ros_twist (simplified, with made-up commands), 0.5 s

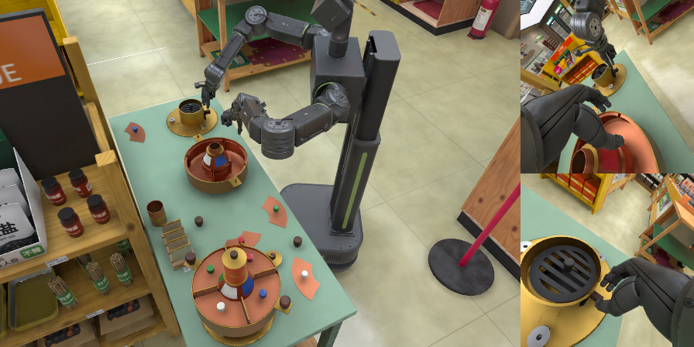R 575 -144 71, 4 24 -97, 42 -88 -21, 21, tips 12 23 105, 20 56 105, 5 56 105, -8 34 56, -18 33 50. L 416 121 173, 0 0 -100, -70 72 0, 51, tips 12 -7 104, 20 -71 105, 5 -71 105, -8 -33 56, -18 -33 50. Base. Camera 246 1269 1170, 4 -68 -74, -100 -7 1

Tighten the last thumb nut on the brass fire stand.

right_twist: {linear: {x: 0.000, y: 0.000, z: 0.011}, angular: {x: 0.00, y: 0.00, z: 0.01}}
right_gripper: {position: 0.022}
right_thumb: {thumb_x: 0.000, thumb_y: 0.000, thumb_z: 0.000}
right_index: {index_x: 0.000, index_y: 0.000, index_z: 0.000}
right_middle: {middle_x: 0.000, middle_y: 0.000, middle_z: 0.000}
right_ring: {ring_x: 0.000, ring_y: 0.000, ring_z: 0.000}
right_little: {little_x: 0.000, little_y: 0.000, little_z: 0.000}
left_twist: {linear: {x: 0.005, y: -0.003, z: -0.001}, angular: {x: 0.00, y: 0.00, z: 0.01}}
left_gripper: {position: 0.050}
left_thumb: {thumb_x: 0.000, thumb_y: -0.003, thumb_z: 0.000}
left_index: {index_x: 0.000, index_y: 0.000, index_z: 0.000}
left_middle: {middle_x: 0.000, middle_y: 0.000, middle_z: 0.000}
left_ring: {ring_x: 0.000, ring_y: 0.000, ring_z: 0.000}
left_little: {little_x: 0.000, little_y: 0.000, little_z: 0.000}
cmd_vel: {linear: {x: 0.000, y: 0.000}, angular: {z: 0.000}}
